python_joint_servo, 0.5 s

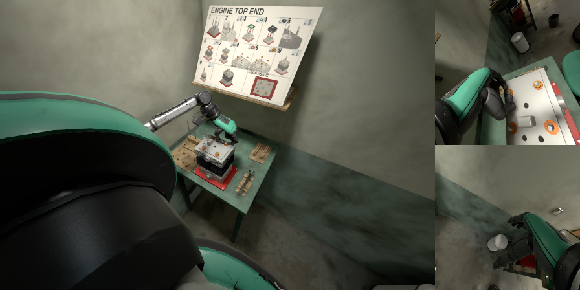R joints 18 73 28 112 78 -103 14, 378 -440 493, 0 0 -100, 100 0 0, 96, tips 15 -12 123, 21 106 124, 4 106 125, -13 107 122, -28 104 102. L joints 8 56 -3 98 88 -77 -57, 423 341 184, 1 0 -100, -43 90 0, 5, tips 21 -33 106, 18 -60 109, 7 -45 62, -10 -42 56, -22 -42 51. Torso joints 405. Base. Head 43 45. Camera 64 56 640, 51 48 -71, 68 -73 -1
right.servo_j([0.315, 1.271, 0.489, 1.961, 1.355, -1.798, 0.243])
right.gripper.move(0.096)
right.move_thumb(0.015, -0.012, 0.123)
right.move_index(0.021, 0.106, 0.124)
right.move_middle(0.004, 0.106, 0.125)
right.move_ring(-0.013, 0.107, 0.122)
right.move_little(-0.028, 0.104, 0.102)
left.servo_j([0.134, 0.986, -0.059, 1.703, 1.537, -1.348, -1.002])
left.gripper.move(0.005)
left.move_thumb(0.021, -0.033, 0.106)
left.move_index(0.018, -0.060, 0.109)
left.move_middle(0.007, -0.045, 0.062)
left.move_ring(-0.010, -0.042, 0.056)
left.move_little(-0.022, -0.042, 0.051)
torso.move(0.405)
base.move(0.000, 0.000, 0.000)
head.move(0.751, 0.784)

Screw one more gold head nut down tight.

right.servo_j([0.314, 1.269, 0.491, 1.961, 1.354, -1.799, 0.243])
left.servo_j([0.129, 0.986, -0.057, 1.707, 1.535, -1.345, -1.002])
left.gripper.move(0.011)
left.move_thumb(0.018, -0.029, 0.106)
left.move_index(0.017, -0.066, 0.107)
left.move_middle(0.007, -0.044, 0.071)
left.move_ring(-0.010, -0.040, 0.061)
left.move_little(-0.022, -0.039, 0.055)
